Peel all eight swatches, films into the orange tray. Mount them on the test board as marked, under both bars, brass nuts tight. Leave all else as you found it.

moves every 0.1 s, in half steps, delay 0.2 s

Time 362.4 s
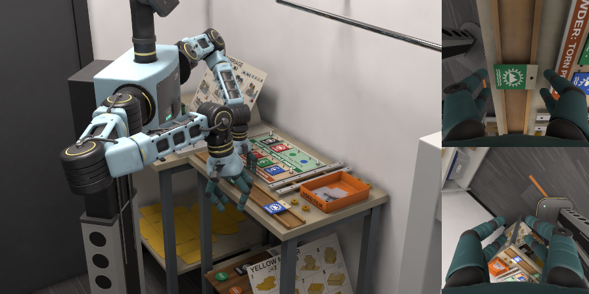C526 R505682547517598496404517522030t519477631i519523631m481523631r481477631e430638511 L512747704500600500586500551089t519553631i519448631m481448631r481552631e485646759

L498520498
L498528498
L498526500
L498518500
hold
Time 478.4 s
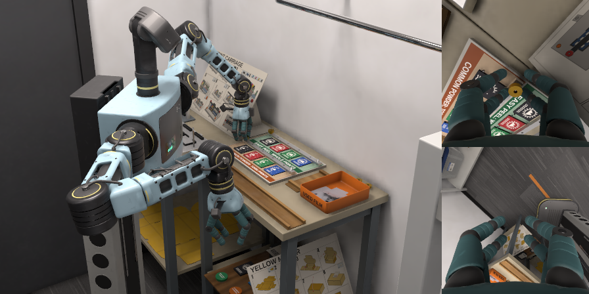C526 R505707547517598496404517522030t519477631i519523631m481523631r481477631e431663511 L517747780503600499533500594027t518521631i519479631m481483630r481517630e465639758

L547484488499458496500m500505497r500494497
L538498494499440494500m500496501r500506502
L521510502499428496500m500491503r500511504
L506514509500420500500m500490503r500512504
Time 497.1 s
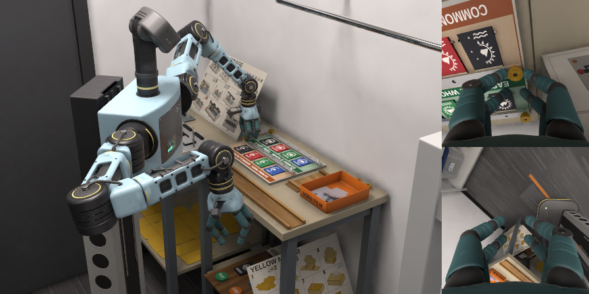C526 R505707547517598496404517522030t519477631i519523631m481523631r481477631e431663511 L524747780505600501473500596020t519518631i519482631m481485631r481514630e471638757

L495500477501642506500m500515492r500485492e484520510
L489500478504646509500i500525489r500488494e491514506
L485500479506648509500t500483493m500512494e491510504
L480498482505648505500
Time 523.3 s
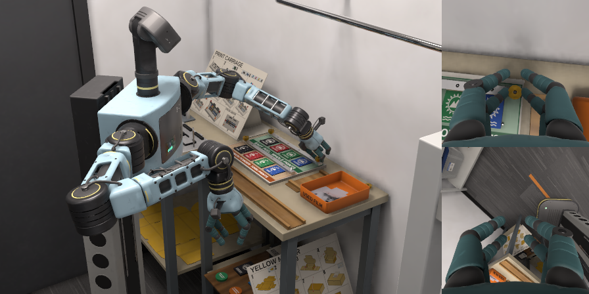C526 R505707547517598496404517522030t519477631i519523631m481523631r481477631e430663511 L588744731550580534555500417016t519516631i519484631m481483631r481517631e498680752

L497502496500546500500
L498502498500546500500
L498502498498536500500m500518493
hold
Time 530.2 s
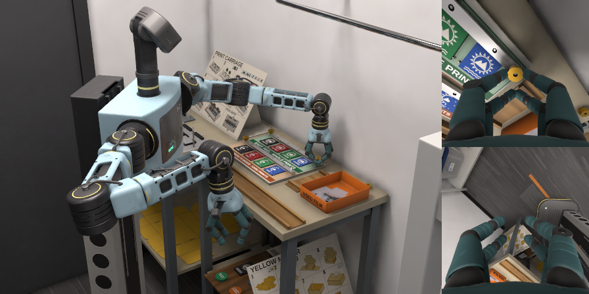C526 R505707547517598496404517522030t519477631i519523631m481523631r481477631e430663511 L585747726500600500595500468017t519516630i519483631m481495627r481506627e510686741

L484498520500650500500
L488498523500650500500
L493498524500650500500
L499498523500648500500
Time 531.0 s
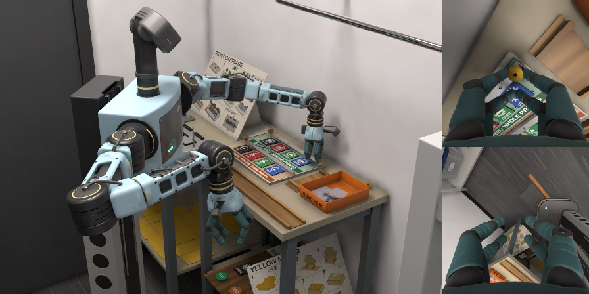C526 R505707547517598496404517522030t519477631i519523631m481523631r481477631e430663511 L582747732500600500456500410017t519516630i519483631m481495627r481506627e506682745

L517498511500642500500
L511498506502604500500
L507498503
hold
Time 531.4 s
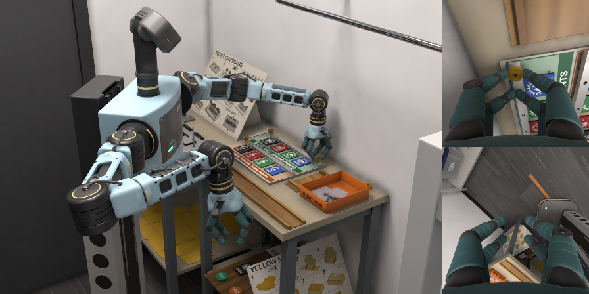C526 R505707547517598496404517522030t519477631i519523631m481523631r481477631e430663511 L585747734500600500402500479017t519516630i519483631m481495627r481506627e509682743

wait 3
Lt500492497i500513495m500506497r500494497
L496498501500496500500t500499500i500499500m500501500r500501500
L494498499500476500500t500502500i500498500m500498500r500502500
L489498498500450500500t500504500i500496500m500496500r500504500
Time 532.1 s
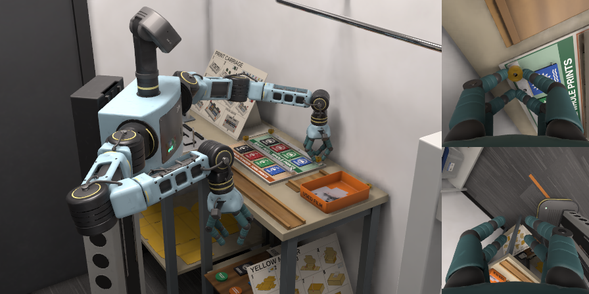C526 R505707547517598496404517522030t519477631i519523631m481523631r481477631e430663511 L585747735500600500401500488017t519516630i519483631m481495627r481506627e509682743

L485498495500414500500
L480498490500382500500
L479500486500362498500m500492502r500506502
L482498481500352498500m500490503r500508503
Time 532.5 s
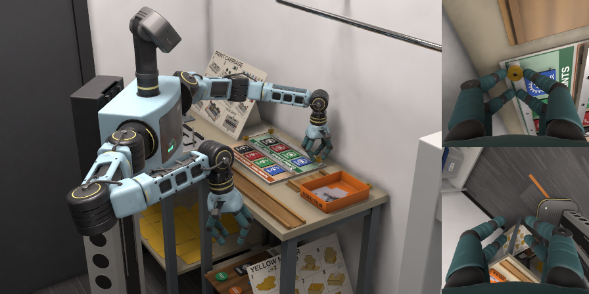C526 R505707547517598496404517522030t519477631i519523631m481523631r481477631e430663511 L584747734500600501410500457026t519520631i519479631m481491627r481510627e508682744

L485498479498350498500m500490503r500509503
L491498477498348500500
L495498477498348500500r500504502
L501500475500348500500m500498501
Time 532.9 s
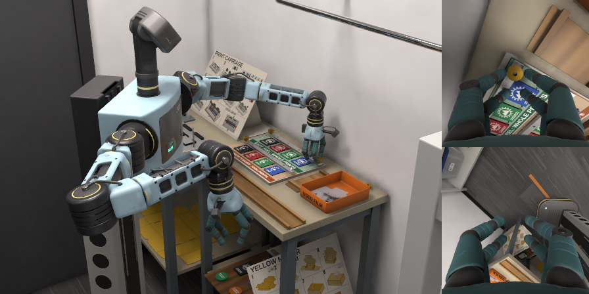C526 R505707547517598496404517522030t519477631i519523631m481523631r481477631e430663511 L581747731501600500471501404027t519521631i519478631m481482630r481518630e506683745

L505500476500348500500t499501501m500498501r500502501
L510498480500348498500
L515498483500348498500
L518498486500350500500
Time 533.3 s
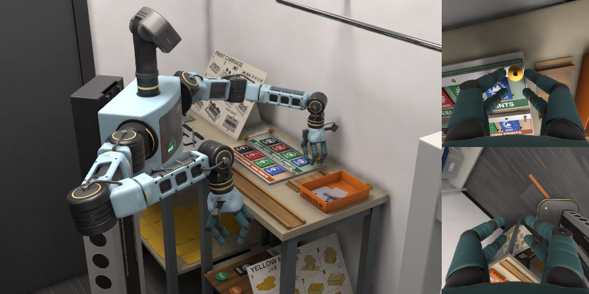C526 R505707547517598496404517522030t519477631i519523631m481523631r481477631e430663511 L582747727500600500554500416027t519521631i519478631m481479631r481521631e508684744

L521498492500350500500
L522498495500348500500
L521500502500348500500
L520498506500348498500
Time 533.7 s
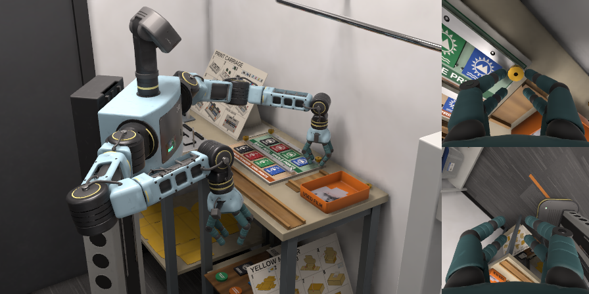C526 R505707547517598496404517522030t519477631i519523631m481523631r481477631e430663511 L585747725500600500597500476028t518522632i519478631m481479631r481521631e510686741

L519498510500350498500
L515498515500350500500
L512498518500348500500
L508500521500348500500
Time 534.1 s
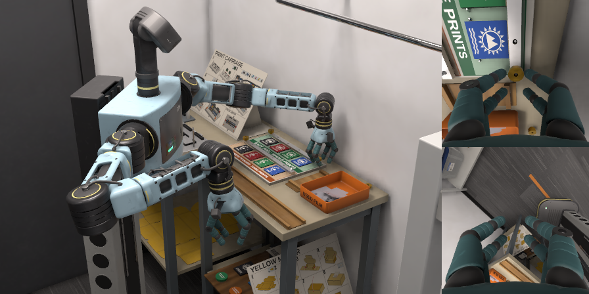C526 R505707547517598496404517522030t519477631i519523631m481523631r481477631e430663511 L589747726500600500575500567028t518522632i519478631m481479631r481521631e513687737

L503500522502348500500e504512489
L497500525502350500500
L493498524500350500500
L488498523500350498500
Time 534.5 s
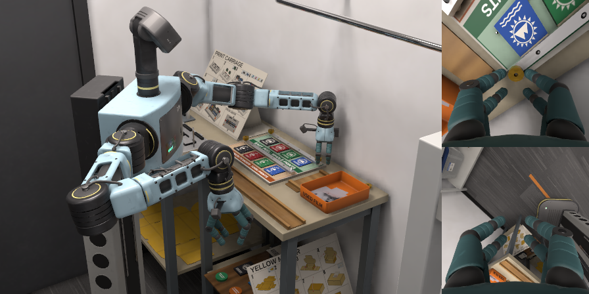C526 R505707547517598496404517522030t519477631i519523631m481523631r481477631e430663511 L590747730500600500497500600028t518522632i519478631m481479631r481521631e514689735

L484498520500348498500
L481498516500356498500
L484498510500396500500
hold
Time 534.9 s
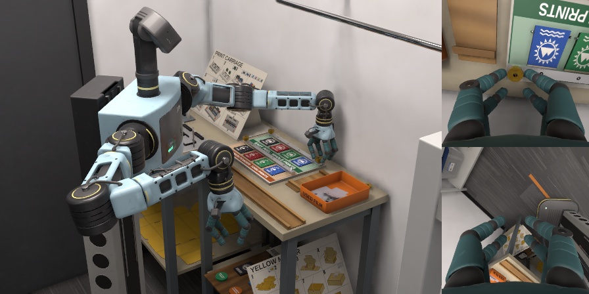C526 R505707547517598496404517522030t519477631i519523631m481523631r481477631e430663511 L589747733500600500423500563028t518522632i519478631m481479631r481521631e511690737

hold
L498500500500494500500
hold
hold
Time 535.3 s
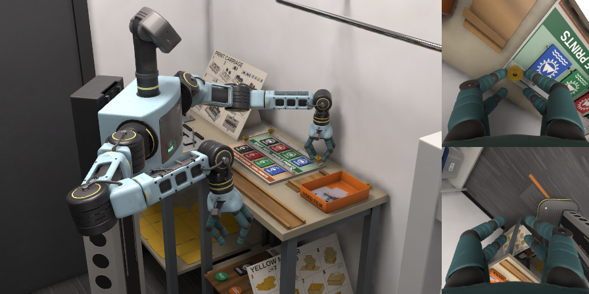C526 R505707547517598496404517522030t519477631i519523631m481523631r481477631e430663511 L587747734500600500406500533028t518522632i519478631m481479631r481521631e511690738

hold
L498498498500502500500t500494500i500505500m500505500r500495500
hold
Lt500494500i500505500m500505500r500495500
L498498498500510500500t500496499i500504499m500504499r500496499
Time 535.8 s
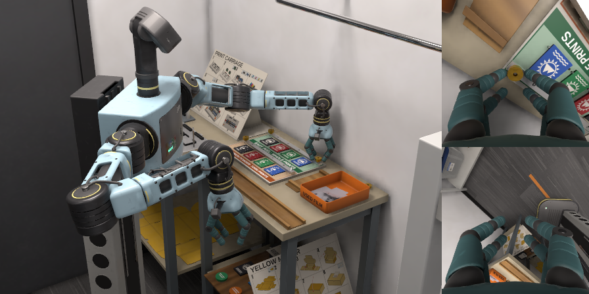C526 R505707547517598496404517522030t519477631i519523631m481523631r481477631e430663511 L588747734500600500405500533026t518521632i519479631m481479631r481521631e511690738

L505498495500552500500t500490496i500513495m500512495r500488495
L510498490500600500500t500485493i500522490m500519491r500481491
L513498485500636500500t500484493i500524489m500519491r500481491
L512498479500650500500t500483493i500525488m500514493r500486493
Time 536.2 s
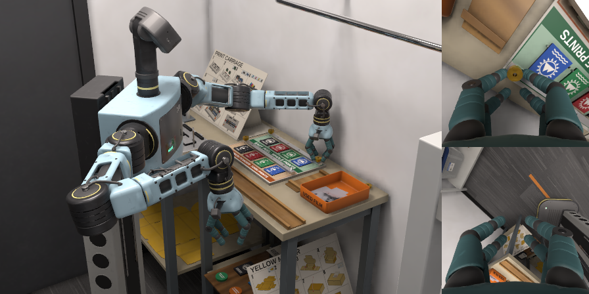C526 R505707547517598496404517522030t519477631i519523631m481523631r481477631e430663511 L588747734500600500408500540020t518517632i519481631m481486630r481514630e511690737

L507496476500654500500i500525489r500488494
L503496475500656500500
L497496474500656500500
L492496473500658500500
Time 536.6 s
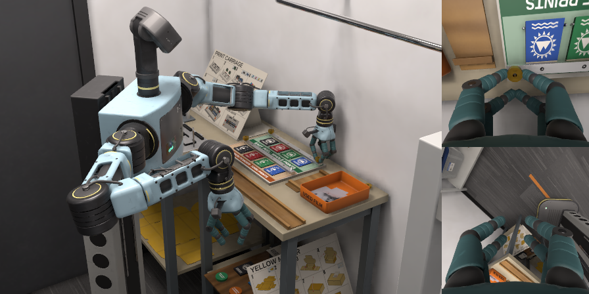C526 R505707547517598496404517522030t519477631i519523631m481523631r481477631e430663511 L590747731500600500476500597017t518516631i519482631m481494627r481506627e514688736

L485496477500658500500
L481496477500658500500
L476496483500656500500
L473496487500656500500m500511495r500489495
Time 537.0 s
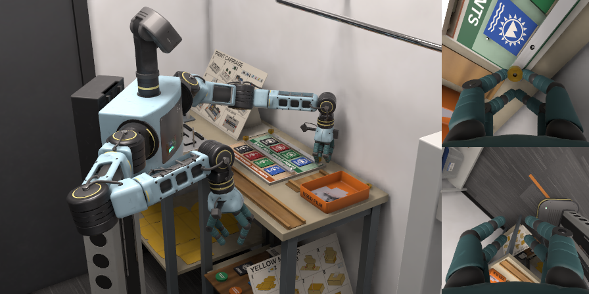C526 R505707547517598496404517522030t519477631i519523631m481523631r481477631e430663511 L590747727500600500561500579017t518516631i519483631m481495627r481506627e513687737

L472496494500656500500
L471496498500656502500t500484494i500523490
L470496504502656500500
L473496510500656500500
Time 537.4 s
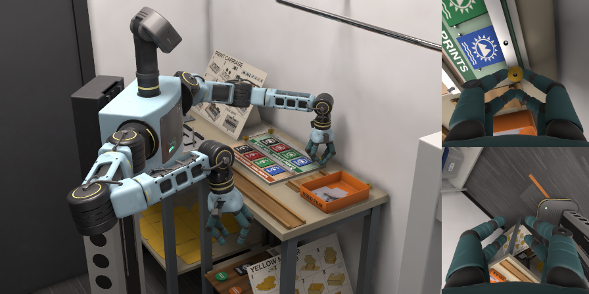C526 R505707547517598496404517522030t519477631i519523631m481523631r481477631e430663511 L587747725501600500599499513017t518516631i519483631m481494627r481506627e511686740

L477496515500656500500t500485494i500521491m500509495r500491495
L479496519500656502500m500509496r500492496
L485496524502656500500t500486495i500520492m500508496
L491496524500656500500
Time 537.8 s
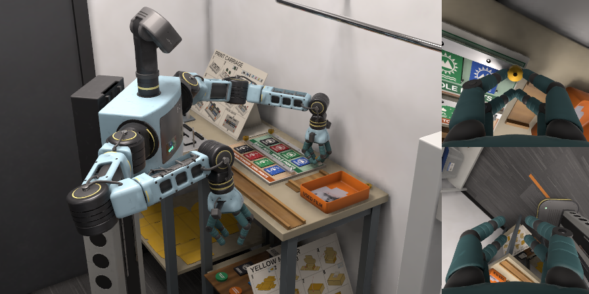C526 R505707547517598496404517522030t519477631i519523631m481523631r481477631e430663511 L583747727500600500565500424018t519516631i519483631m481494627r481506627e507684744

L497496525500656500500
L501496524500656500500i500519492r500493497
L507496523502658500500t500487495m500507497
L512496520502658500500
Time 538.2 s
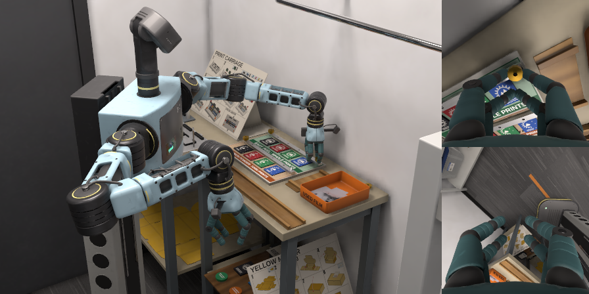C526 R505707547517598496404517522030t519477631i519523631m481523631r481477631e430663511 L581747731500600500481500402018t519516631i519483631m481494627r481506627e506682745

L517496515502658500500i500518493m500506497r500494497
L519496510500648500500t499488495
L514496507500606500500i501518493
L507496503500560500500i501518493m500505497r500495497
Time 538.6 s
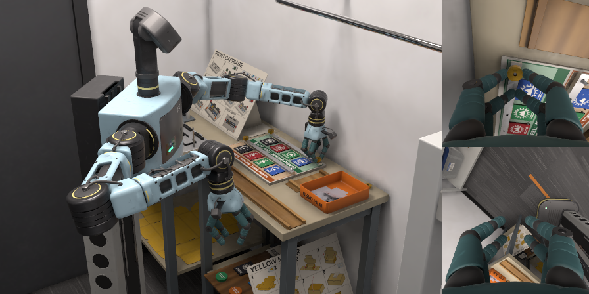C526 R505707547517598496404517522030t519477631i519523631m481523631r481477631e430663511 L584747734500600500411500453018t519516631i519482631m481494628r481506627e508682744

Lt500488496i501518493
L498496500
Lt500487495i501520492m500507497r500493497
Li501520492
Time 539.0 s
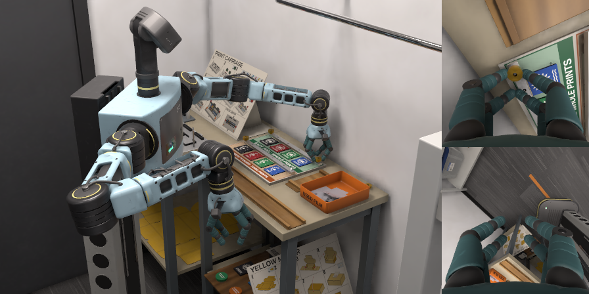C526 R505707547517598496404517522030t519477631i519523631m481523631r481477631e430663511 L585747735500600500401500488018t518516631i519482631m481494627r481506627e509682743

Lt500493498i500510497m500504499r500496499
L498496500500498498500t500501500i500499500m500499500r500501500
L496496499500486498500t500502500i500498500m500498500r500502500
L491498498500464500500t500504500i500496500m500496500r500504500
L487498497500432500500t500504500i500496500m500496500r500504500
L482500492500396500500
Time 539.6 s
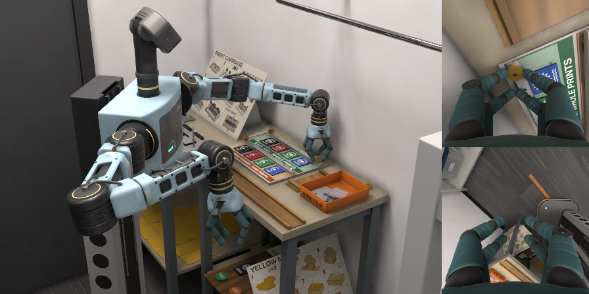C526 R505707547517598496404517522030t519477631i519523631m481523631r481477631e430663511 L585747735500600500401501484022t519519631i519480632m481492628r481508628e509682743

L479498488500370498500i500500499m500493502r500507502
L480498484498356498500m500492502r500508502
L484498481498350498500i500501500m500492503r500508503
L487500478498348500500m500494502r500506502
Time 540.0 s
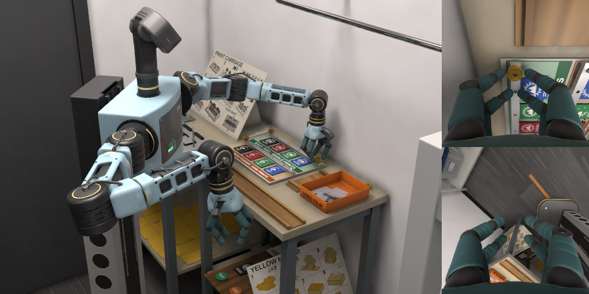C526 R505707547517598496404517522030t519477631i519523631m481523631r481477631e430663511 L583747733500600501426501433028t519522632i519477631m481487629r481513629e507682745

L493500477500348500500m500496501
L499498476500348500500
L503498477500350500500m500498500r500502500
L508498478500350500500
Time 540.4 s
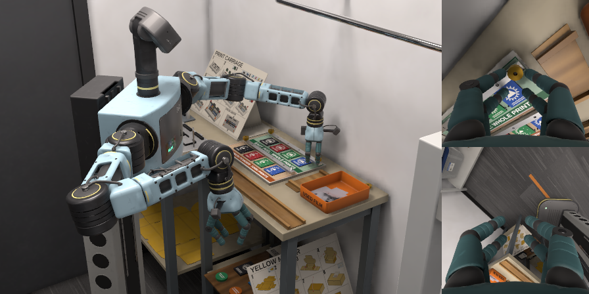C526 R505707547517598496404517522030t519477631i519523631m481523631r481477631e430663511 L581747730500600500492500400028t519522632i519478631m481480631r481520631e506683745

L512498481500348500500
L515498485500348498500
L518500488500348498500
L521500494500350498500
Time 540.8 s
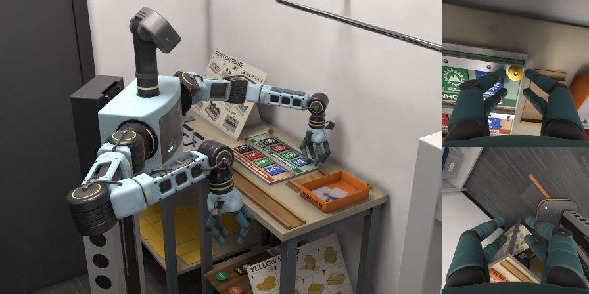C526 R505707547517598496404517522030t519477631i519523631m481523631r481477631e430663511 L583747727500600500571500429028t519522632i519478631m481479631r481521631e508684743

L522498497500348500500
L521498504500348500500
L520498508500348500500
L517498513500350498500
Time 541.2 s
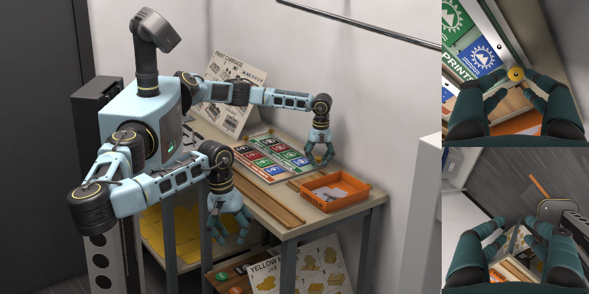C526 R505707547517598496404517522030t519477631i519523631m481523631r481477631e430663511 L586747725500600500600500508028t519522632i519478631m481478631r481522631e511686740

L513498516500350498500
L510498520500350500500
L505498523500348500500e507510486
L501500524500348500500
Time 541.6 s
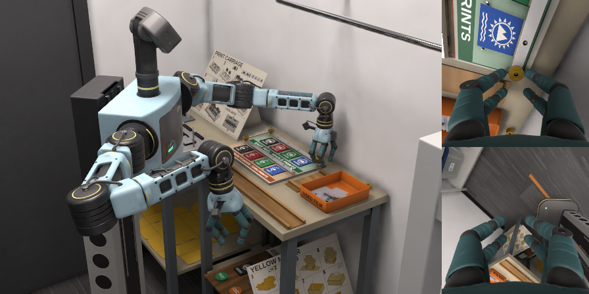C526 R505707547517598496404517522030t519477631i519523631m481523631r481477631e430663511 L590747728500600500550500587028t519522632i519478631m481478631r481522631e514687736

L495500524500348500500
L490498522500350500500
L484498520500350500500
L481498518500350500500
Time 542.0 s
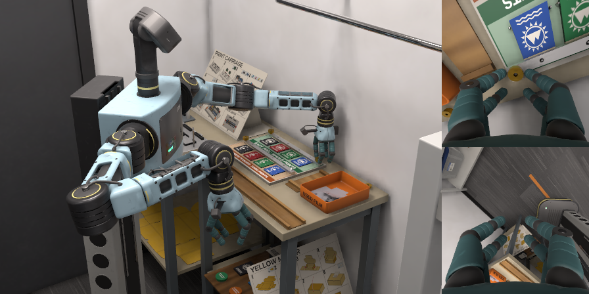C526 R505707547517598496404517522030t519477631i519523631m481523631r481477631e430663511 L590747731500600500466500594028t519522632i519478631m481478631r481522631e513689736

L482498514500374500500
L488498509500420500500
hold
hold
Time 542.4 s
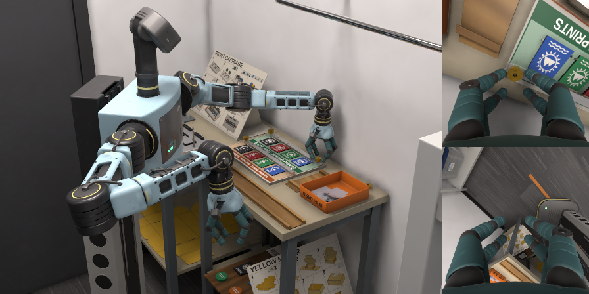C526 R505707547517598496404517522030t519477631i519523631m481523631r481477631e430663511 L588747734500600500409500542028t519522632i519478631m481478631r481522631e511690738

hold
hold
Lt500494499i500506499m500504500r500496500
hold
L498500498500502500500t500494500i500505500m500504500r500496500
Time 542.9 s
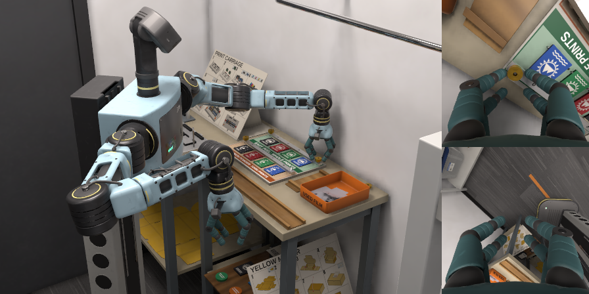C526 R505707547517598496404517522030t519477631i519523631m481523631r481477631e430663511 L587747734500600500406500533028t519522632i519478631m481478631r481522631e511690738

L500500498500510500500t500501500i500499500m500504500r500496500
L505500495500552500500t500501500m500504500r500496500
L510500490500598500500t500493498i500510497m500508498r500493498
L513498485500636500500t500486495i500520492m500515493r500485493
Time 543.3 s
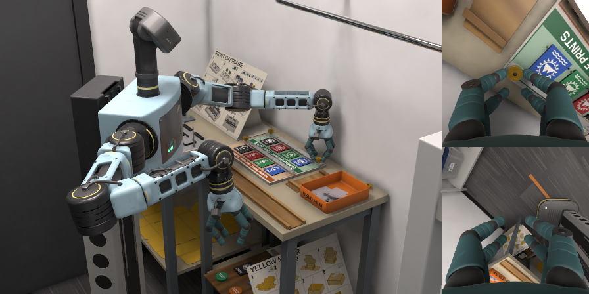C526 R505707547517598496404517522030t519477631i519523631m481523631r481477631e430663511 L588747734500600500407500536023t519519631i519480632m481483631r481517631e511690737

L512498481500650500500t500482493i500526489m500520490r500480490
L510498478500656498500t500484493
L505496474500656498500t500483493
L499496474500656500500
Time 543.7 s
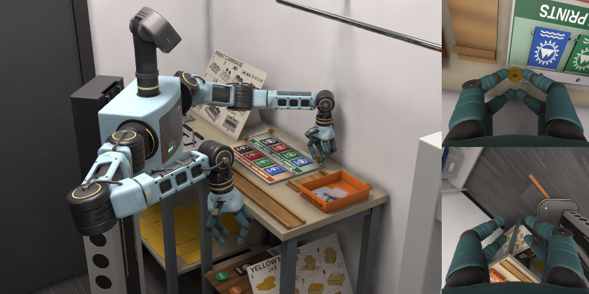C526 R505707547517598496404517522030t519477631i519523631m481523631r481477631e430663511 L590747732500600500455500589017t519516631i519483631m481494627r481506627e513688736

L493496475502656500500
L487496476502656500500
L481496479500656500500
L478498482500656500500
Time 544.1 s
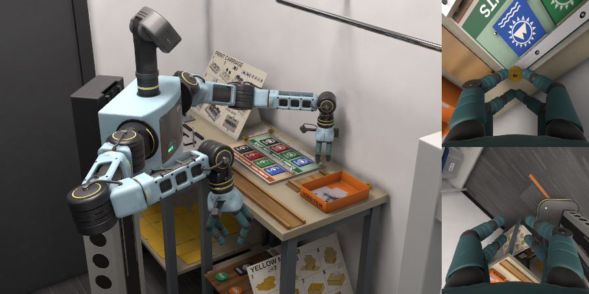C526 R505707547517598496404517522030t519477631i519523631m481523631r481477631e430663511 L590747728500600500541500591017t519516631i519483631m481495627r481506626e513687736

L475496487500656500500
L472496492500658500500
L471496498500658502500
L472496504500656502500
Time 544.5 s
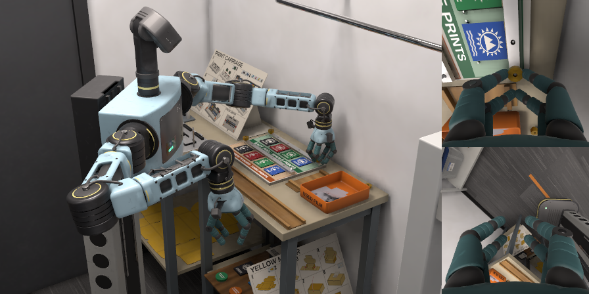C526 R505707547517598496404517522030t519477631i519523631m481523631r481477631e430663511 L587747726501600500597499525017t519516631i519483631m481495627r481506626e511686740

L473496508500656502500
L476496513500656500500
L479496517500656500500
L484496522500656500500
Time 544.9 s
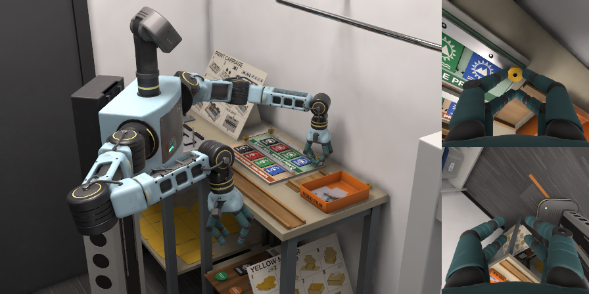C526 R505707547517598496404517522030t519477631i519523631m481523631r481477631e430663511 L583747726500600500580500440017t519516631i519483631m481495627r481506626e508684743

L488496523500656500500
L495496526502656500500
L501496524502656500500
L507496523502656500500
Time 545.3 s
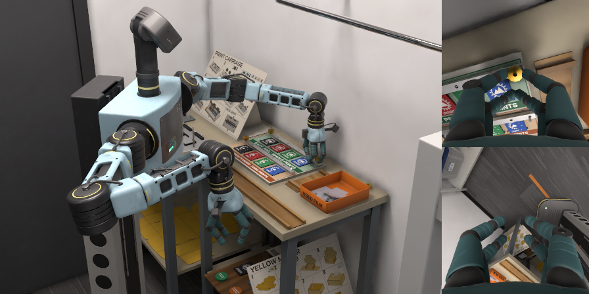C526 R505707547517598496404517522030t519477631i519523631m481523631r481477631e430663511 L582747730500600500503500400017t519516631i519483631m481495627r481506626e506682745

L510496520500656500500
L516496517500658500500i501525489
L517496513500650500500
L514496507502608500500
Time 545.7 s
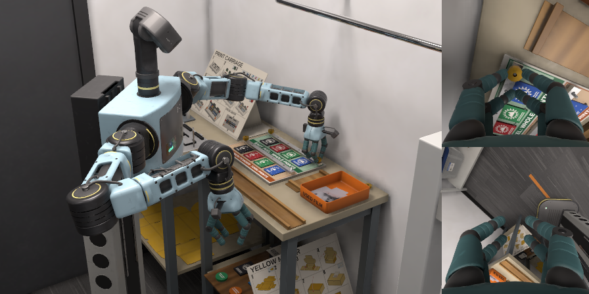C526 R505707547517598496404517522030t519477631i519523631m481523631r481477631e430663511 L583747733500600500424500435017t519516631i519482631m481495627r481506626e508682744

hold
hold
L498496502500506500500
Li501525488
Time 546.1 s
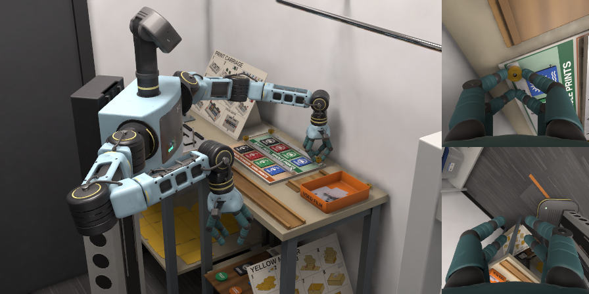C526 R505707547517598496404517522030t519477631i519523631m481523631r481477631e430663511 L585747734500600500401500487017t519516631i519482631m481495627r481506626e509682743

hold
Li501525488
Lt500492497i501513495m500506497r500494497
L498496502500498500500t500499500i500500501m500499500r500499500
L496496501500486500500t500502500i500498500m500498500r500502500
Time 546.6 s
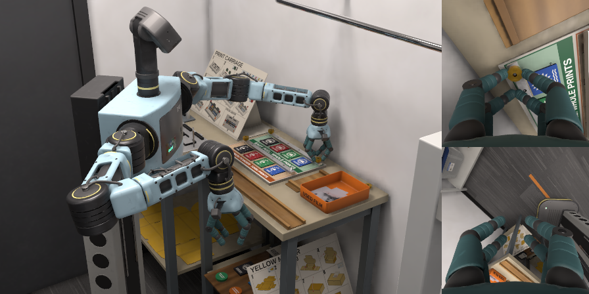C526 R505707547517598496404517522030t519477631i519523631m481523631r481477631e430663511 L585747734500600500401500488018t519516631i519482631m481494627r481506627e509682743

L492498500500464498500t500504500i500496500m500496500r500504500
L487498497500432498500r500504500
L482500494498398498500
L481498488498374500500i500500499m500493502r500507502
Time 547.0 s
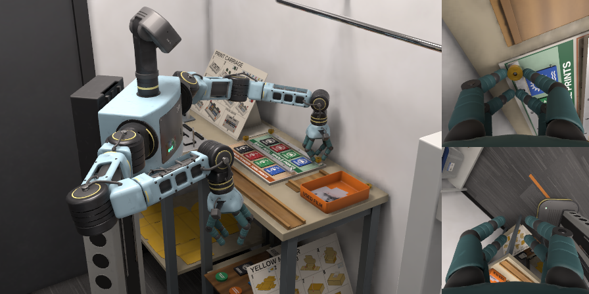C526 R505707547517598496404517522030t519477631i519523631m481523631r481477631e430663511 L585747735500600501404501472025t519520631i519479631m481491627r481509627e509682744

L481500486498360500500t499501500m500491503r500508503
L484498481500356500500m500491503r500509503
L487498478500354500500m500493502
L491498477500354500500i500500501m500496502r500504502
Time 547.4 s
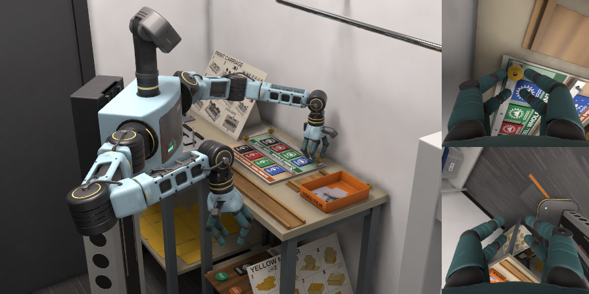C526 R505707547517598496404517522030t519477631i519523631m481523631r481477631e430663511 L582747732500600500449500414026t519521631i519479630m481483629r481517629e507682745

L497498476500354500500r500503501
L501500477500354500500
L506500478500354500500m500499500
L510500481500354498500
